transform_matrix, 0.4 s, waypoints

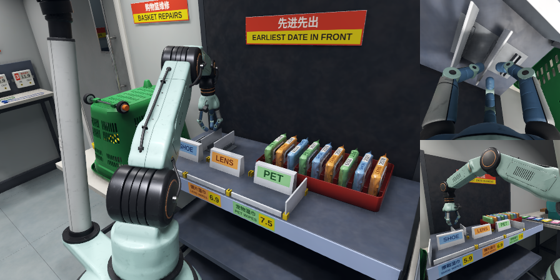R 533 320 94, 1 0 -100, -4 100 0, 26, tips 0 -21 147, 18 10 147, -18 11 147. Base. Camera -287 -429 556, 66 62 -43, 65 -75 -8
matrix: -0.999 -0.044 0.005 0.533 -0.044 0.999 -0.002 0.320 -0.005 -0.002 -1.000 0.094; gripper: 0.026; thumb: 0.000 -0.021 0.147; index: 0.018 0.010 0.147; middle: -0.018 0.011 0.147
base: 0.000 0.000 0.000

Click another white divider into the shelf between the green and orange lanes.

matrix: -0.999 -0.044 0.006 0.532 -0.044 0.999 -0.001 0.318 -0.006 -0.002 -1.000 0.086; thumb: 0.000 -0.019 0.147; index: 0.016 0.009 0.147; middle: -0.016 0.009 0.147
base: -0.001 0.000 0.000
